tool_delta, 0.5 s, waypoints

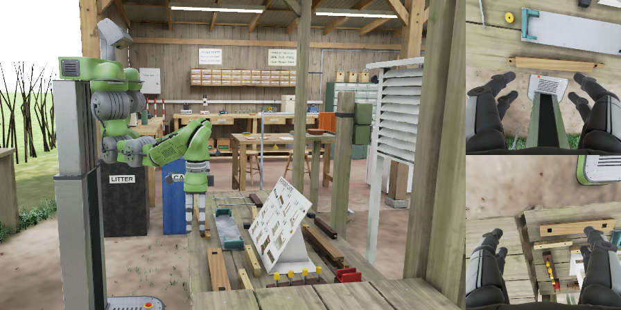R -106 388 1062, 0 100 0, -7 0 100, 126, tips 18 -74 147, 18 74 147, -18 74 147, -18 -74 147. L -148 436 1780, -1 100 0, 25 0 -97, 94, tips 18 57 147, 18 -53 147, -18 -53 147, -18 53 147. Base. Camera 1364, 0 18 98, 100 -1 0

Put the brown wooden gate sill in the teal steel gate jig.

R500500500500500500500 L558448515500501458474t500494500i500503500m500503500r500497500 B500500500
